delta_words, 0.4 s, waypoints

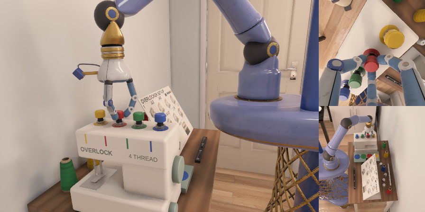R -121 139 530, 0 100 0, 22 0 97, 23, tips 0 -20 146, 16 10 145, -17 10 146. Base. Camera 414, -1 23 97, 100 4 0

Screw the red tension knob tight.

R right 1 up 1 ccw 3 close 13t500501500i500499500m501500500 B500500500
